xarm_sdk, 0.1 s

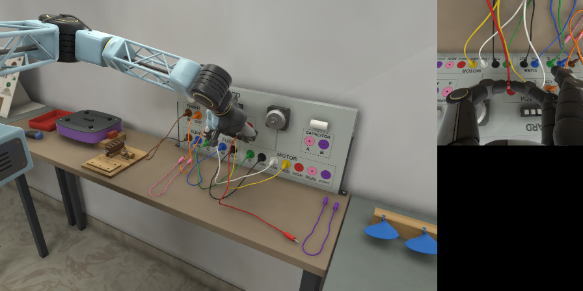R 704 -344 176, 65 -7 -75, 18 98 6, 5, tips 0 -18 158, 30 91 178, 0 10 161, -30 91 178. Camera -171 -590 601, 84 29 -45, 34 -94 2
arm.set_servo_cartesian([703.5, -343.7, 175.8, 175.5, 40.9, 166.9])
arm.set_gripper_position(27)
arm.move_thumb(0.0, -17.9, 157.7)
arm.move_index(30.3, 91.1, 177.5)
arm.move_middle(0.0, 10.2, 160.7)
arm.move_ring(-30.3, 91.0, 177.8)

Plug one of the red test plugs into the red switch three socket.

arm.set_servo_cartesian([739.3, -339.3, 166.7, 176.4, 40.8, 168.5])
arm.set_gripper_position(0)
arm.move_thumb(0.0, -5.9, 149.7)
arm.move_index(30.3, 94.1, 176.5)
arm.move_middle(0.0, -8.8, 148.8)
arm.move_ring(-30.3, 92.6, 177.6)
